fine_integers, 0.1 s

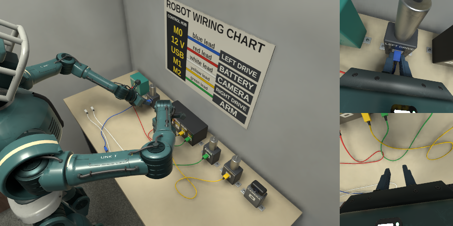R 502 -156 131, -2 -1 -100, 0 -100 1, 34. L 636 203 45, 71 1 -71, 0 -100 -1, 17. Base. Camera 130 -699 954, 43 57 -70, 80 -60 0
50209,-15646,13104,31353,-45,-280,3383,63593,20281,4543,-28907,28,-11968,1687,0,0,0

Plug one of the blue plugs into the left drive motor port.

50160,-15645,13122,31354,-42,-280,3383,63472,20247,4553,-28918,20,-11968,3387,-12,-21,1
